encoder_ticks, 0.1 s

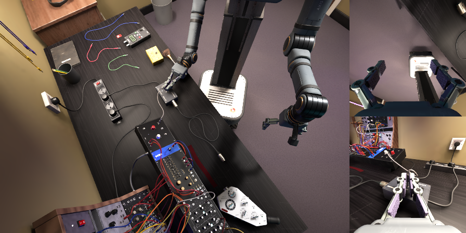R joints -33 3 83 31 44 159, 375 -313 72, 94 -34 1, -34 -94 1, 6. L joints 24 0 86 0 -109 0, 532 217 154, 0 0 -100, 0 -100 0, 106. Torso joints 793. Camera 871 -81 920, -37 -16 -92, -25 97 -7
1669,2083,2994,2405,2551,3853,6,2317,2048,3023,2047,804,2048,106,793

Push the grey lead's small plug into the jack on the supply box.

1676,2084,2981,2402,2556,3858,0,2317,2047,3023,2047,804,2048,106,793
